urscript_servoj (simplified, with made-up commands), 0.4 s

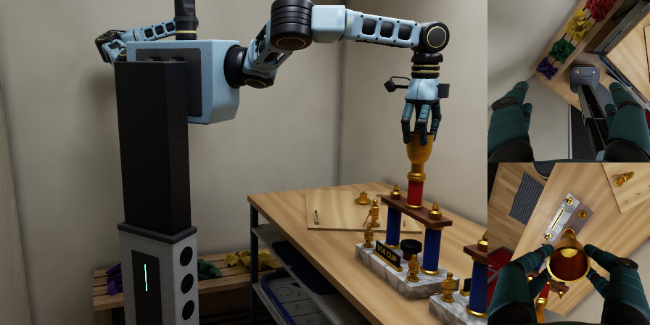R joints 63 144 -79 95 -69 82 138, 72 -666 341, 0 0 -100, 99 -12 0, 42, tips 19 -29 131, 19 29 131, -19 29 131, -19 -29 131. L joints 116 66 -90 122 -68 105 -32, 368 241 420, 0 0 -100, 0 -100 0, 112, tips 19 66 131, 19 -66 131, -19 -66 131, -19 66 131. Torso joints 865. Base. Camera -1031 -885 534, 82 52 -23, 54 -84 -1
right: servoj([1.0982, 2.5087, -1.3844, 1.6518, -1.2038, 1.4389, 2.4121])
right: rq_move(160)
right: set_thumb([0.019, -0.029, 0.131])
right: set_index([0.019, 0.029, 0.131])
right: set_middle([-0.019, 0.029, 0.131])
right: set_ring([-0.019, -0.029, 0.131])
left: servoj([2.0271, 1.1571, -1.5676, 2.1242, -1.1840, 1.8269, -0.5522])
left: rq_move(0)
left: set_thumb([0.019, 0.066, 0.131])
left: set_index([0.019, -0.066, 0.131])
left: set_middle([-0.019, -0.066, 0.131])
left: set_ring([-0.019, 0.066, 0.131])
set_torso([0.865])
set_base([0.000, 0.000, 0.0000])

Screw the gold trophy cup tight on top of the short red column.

right: servoj([1.0504, 2.5150, -1.3877, 1.6495, -1.1663, 1.4096, 2.7550])
right: rq_move(156)
right: set_thumb([0.019, -0.031, 0.131])
right: set_index([0.019, 0.031, 0.131])
right: set_middle([-0.019, 0.032, 0.131])
right: set_ring([-0.019, -0.031, 0.131])
set_base([0.000, 0.000, 0.0004])
